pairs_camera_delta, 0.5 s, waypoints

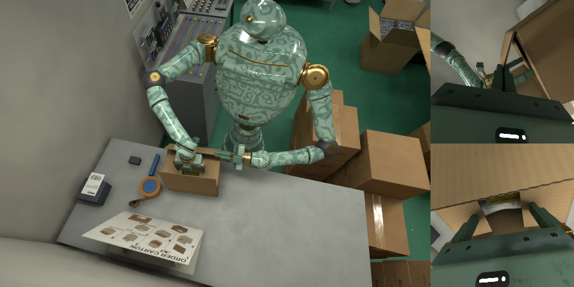R -115 121 1029, 0 52 85, 99 12 -7, 110. L 10 47 1012, -98 -14 14, -10 96 26, 3. Base. Camera 1148, -2 -49 -87

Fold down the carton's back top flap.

R: position x=+0 y=+1 z=+2 rotation rx=+0.2 ry=+0.3 rz=-0.1 grip=+1 | L: position x=-3 y=+32 z=+11 rotation rx=+13.5 ry=+3.7 rz=-4.1 grip=+34 | base forward=+0 left=+0 turn_left=+0.0
